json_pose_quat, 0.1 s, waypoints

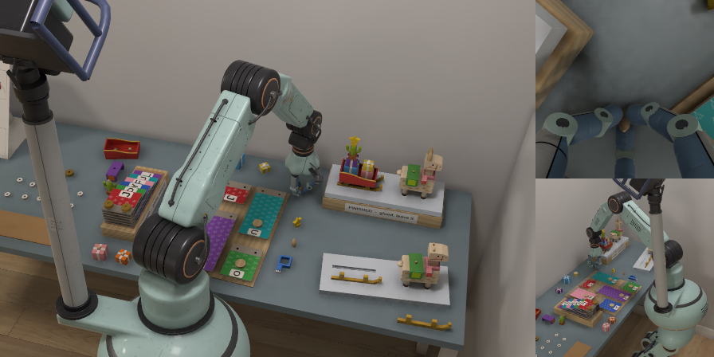R 511 -162 20, -1 0 -100, -20 98 0, 6, tips 0 -11 146, 9 5 146, -10 6 146. Base. Camera -800 -402 1354, 69 18 -70, 25 -97 -1
{"arm": {"position": [0.511, -0.162, 0.020], "rotation": [0.005, 0.101, -0.995, 0.001], "gripper": 0.006, "thumb": [0.000, -0.011, 0.146], "index": [0.009, 0.005, 0.146], "middle": [-0.010, 0.006, 0.146]}, "base": [0.000, 0.000, 0.000]}

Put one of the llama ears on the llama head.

{"arm": {"rotation": [-0.001, 0.097, -0.995, -0.001], "gripper": 0.028, "thumb": [0.000, 0.015, 0.127], "index": [-0.023, -0.014, 0.116], "middle": [0.022, -0.012, 0.118]}, "base": [0.000, 0.001, 0.000]}
